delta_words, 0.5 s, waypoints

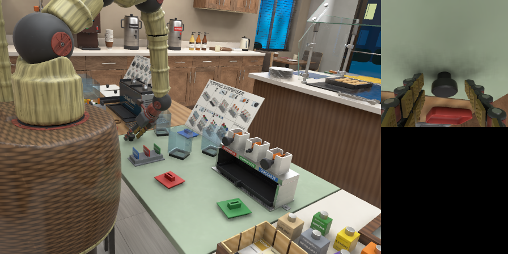R -241 545 1244, -52 76 38, -58 0 -81, 60. Base. Camera 1337, 3 36 93, 100 -8 0

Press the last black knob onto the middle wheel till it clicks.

R right 0 close 32 B500500500
